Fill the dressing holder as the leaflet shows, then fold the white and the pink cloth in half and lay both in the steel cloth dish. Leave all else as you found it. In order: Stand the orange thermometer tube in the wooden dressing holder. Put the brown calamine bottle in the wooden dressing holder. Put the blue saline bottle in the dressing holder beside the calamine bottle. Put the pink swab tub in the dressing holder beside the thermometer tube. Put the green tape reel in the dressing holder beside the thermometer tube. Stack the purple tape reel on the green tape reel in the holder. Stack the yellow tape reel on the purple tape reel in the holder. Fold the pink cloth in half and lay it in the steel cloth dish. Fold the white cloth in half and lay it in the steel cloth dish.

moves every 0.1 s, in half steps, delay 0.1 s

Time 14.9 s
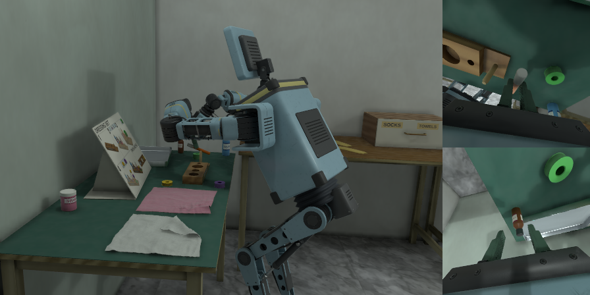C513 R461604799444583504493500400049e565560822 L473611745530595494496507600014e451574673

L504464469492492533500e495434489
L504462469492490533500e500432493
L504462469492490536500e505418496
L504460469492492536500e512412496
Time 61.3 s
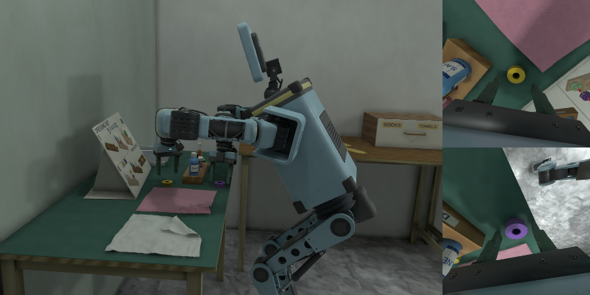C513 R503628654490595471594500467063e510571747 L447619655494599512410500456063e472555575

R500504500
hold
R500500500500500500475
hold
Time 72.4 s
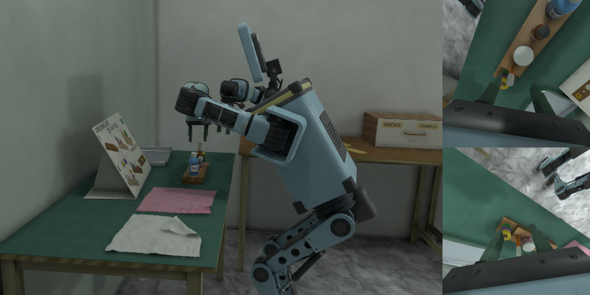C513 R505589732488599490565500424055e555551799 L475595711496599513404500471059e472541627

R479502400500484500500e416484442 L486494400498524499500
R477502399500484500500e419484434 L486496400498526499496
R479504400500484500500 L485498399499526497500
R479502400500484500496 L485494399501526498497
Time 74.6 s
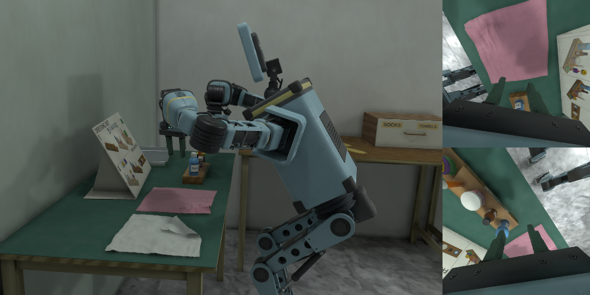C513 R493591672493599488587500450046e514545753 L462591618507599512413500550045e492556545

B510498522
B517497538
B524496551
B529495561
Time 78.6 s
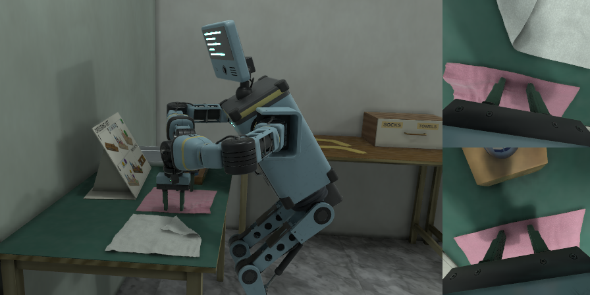C513 R468631636500600498599500490046e451565712 L462631583499600502400499506044e515567526

R500512500
hold
R500512500500500500490 L500512500499500497492
R500510500500500500490 L500510500
R500510500501500498490 L501510498499500497490
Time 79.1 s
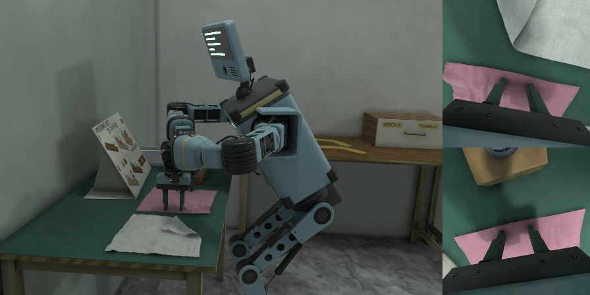C513 R468631636500600498599500490045e451565712 L462631583499600501400499506042e515567527

R498510499503500499490
R500510500502500501490 L506508499499500497490
R502510501500498500490
R500510500501500498490 L503508499499500497490
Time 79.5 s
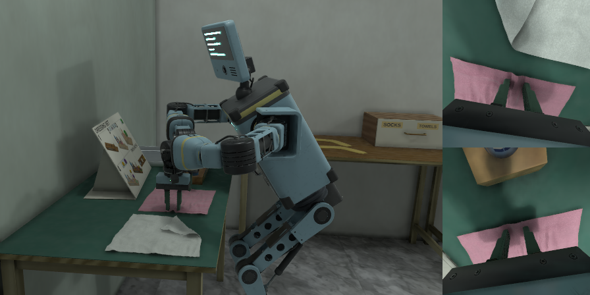C513 R468631636500600499599500489029e451565711 L462631583499600501400499507027e515567527

R497510501503500499492
R500508500503500499490 L503508499497500498492
R500508500
R499508502500500500495
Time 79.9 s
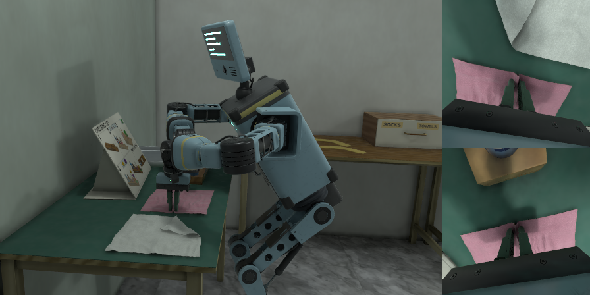C513 R468631636500600500599500490011e452565710 L462631583499600499400499506008e514567527

R499508502503500499495
L503508499499500497500
R497506501 L503506499
R497504501 L503504499498500499500
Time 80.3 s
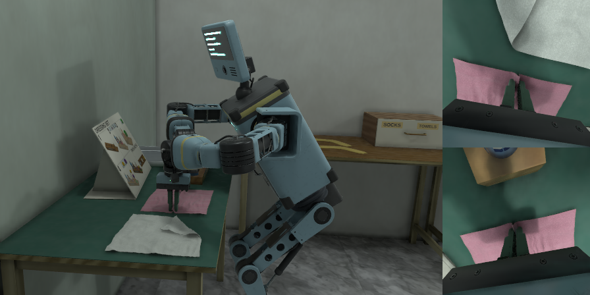C513 R468631636500600502599500490004e452565710 L462631583499600499400499507008e514567527

hold
L503504499498500499495
hold
hold
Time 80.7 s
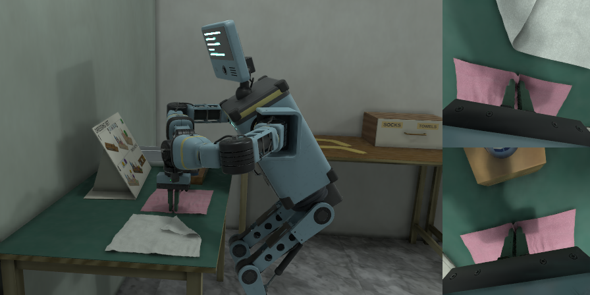C513 R468631636500600502599500490003e452565710 L462631583499600498400499506007e513567527

hold
hold
R499484502 L501484498
R497462501e500474500 L501462498501500498500
R498438499e501460503 L500436500501502498500
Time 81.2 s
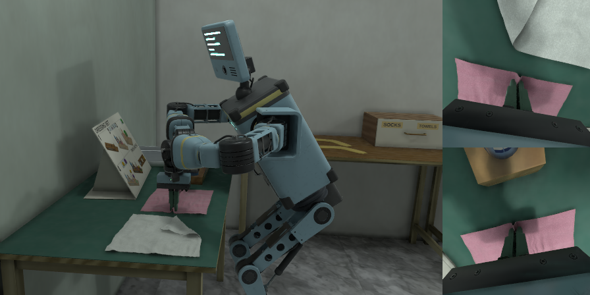C513 R468631636501600502599500490003e452565710 L462631583499600498400500506002e514567527

R500422500e502454504 L500422500501504498500
R500416500 L499416502
R500416500497500501500 L499416502503502499500
R497416501e499478504 L499416502e498466503
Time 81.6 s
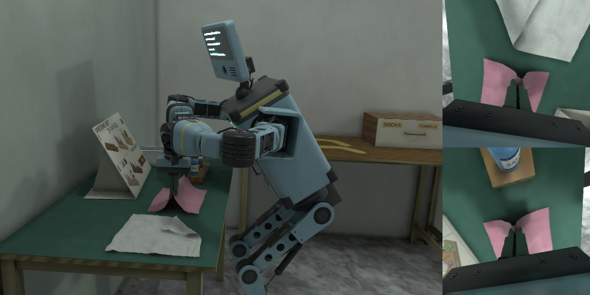C513 R468614636500600502599500490003e452555711 L462614583500600499400500508002e514561527

R496414502e508452506 L498414503
R493412510500498500500 L496412509
R487408518500494500500 L496410519500498500500
R477416533498492499500 L492414536500492500500e467458523
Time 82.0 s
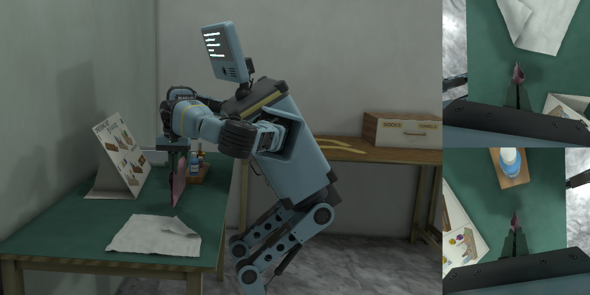C513 R467595637500600500600500491003e453545713 L462595584500600500400500509002e513554528

R467426548500488500500 L489426551500488500500e457452534
R457448565500484500500 L485448570500484500500e447458541
R449472577500480500500 L485472585500480500500e440468548
R445488583500478500500 L483488591500478500500e437472556
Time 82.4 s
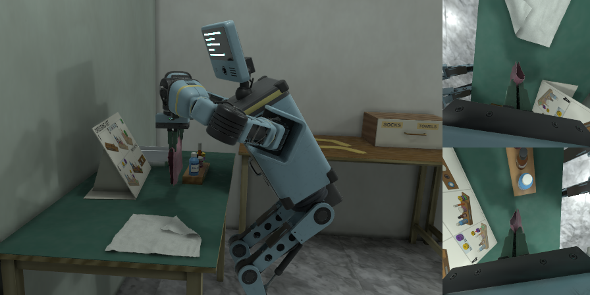C513 R461579647500600500600500500003e454539723 L460579595500600500400500500002e504545535

R444498585500478500500 L483498591501478498500e441476557
R444502585501478498500e509498582 L483500591500478500500e445474562
R444502585501478498500e514494578 L485502592500478500500e447476566
R444498585502478501500e513506572 L485500592500478500500e452476569
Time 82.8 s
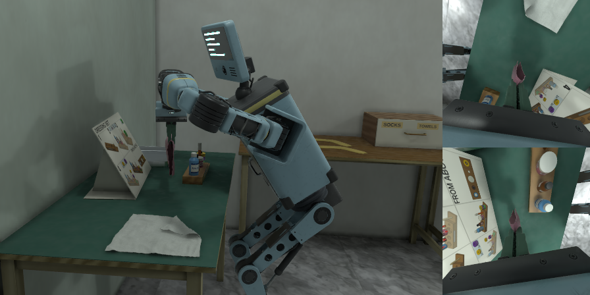C513 R450578663500600499599500514003e454541741 L457578612500600500401500486002e491539548

R444500585502478501500e512518564 L483500591502478501500
R446502582500478500500e518504561 L484500586502478501500
R452500574500480500500e523490555 L487502579500480500500
R464498555502486501500 L491502559500486500500
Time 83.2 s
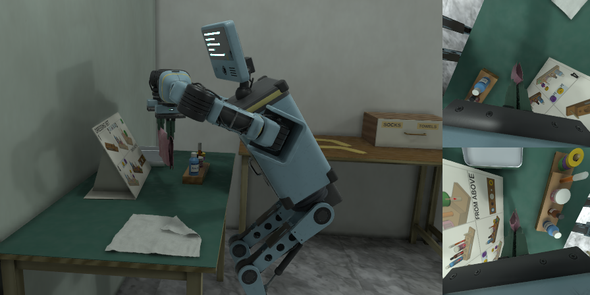C513 R436578684501600500594499533003e458542756 L453578634500600500405500467002e481534564

R477500537502492501500 L493500539502490501500
R487500518500496500500 L496500519
R495500504
hold
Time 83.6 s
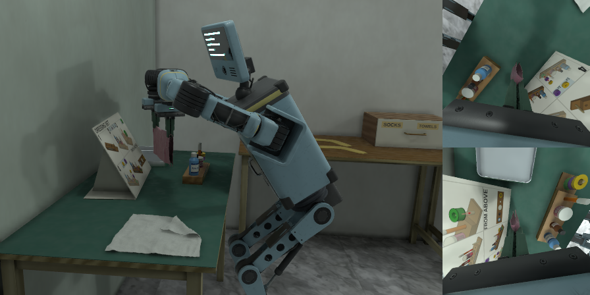C513 R430578693500600500592500540003e460542762 L452578644500600500408500460002e477533572

hold
hold
hold
B500499498
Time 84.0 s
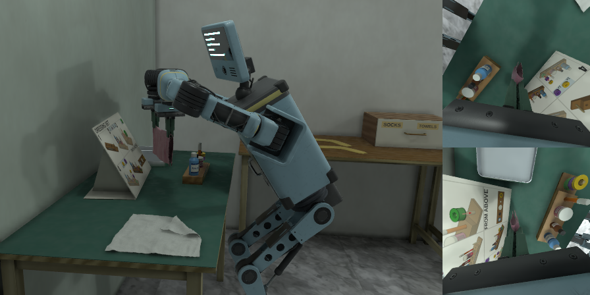C513 R430578693500600500592500540003e460542762 L452578644500600500408500460002e477533572

B500495491
B500488479
B499481466
B499474456
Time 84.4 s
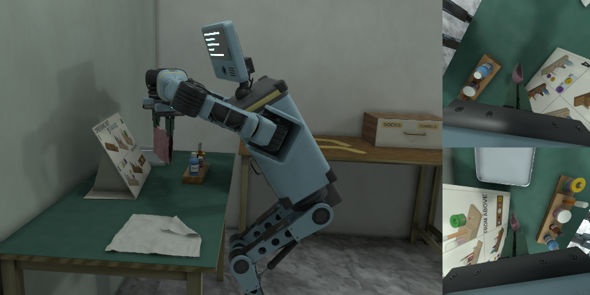C513 R431578698500600500593500537003e462542767 L451578649500600501407500463002e474533577

B499470449
B498468445
B498468444
B498470448
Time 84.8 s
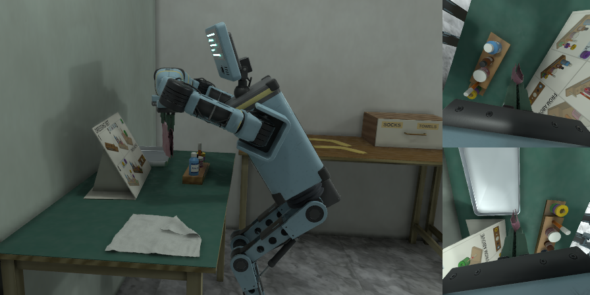C513 R436578730500600500597500523003e478542793 L449578678500600500403500477002e461533603

B499474454
B499479463
B500485474
B500493488
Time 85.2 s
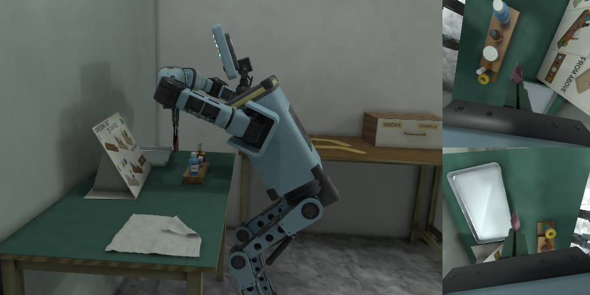C513 R446578760500600500600500509003e496542815 L451578706500600500400500491002e452533630

hold
hold
hold
hold
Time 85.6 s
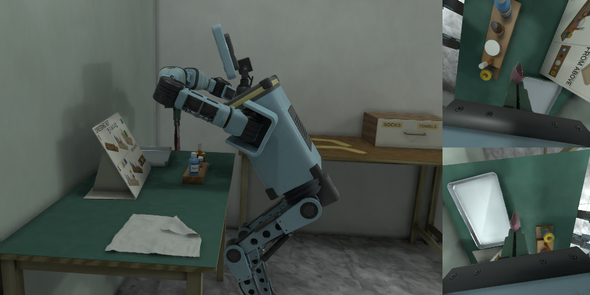C513 R447578763500600500600500507003e499542818 L452578709500600500400500493002e451533633

hold
hold
hold
hold
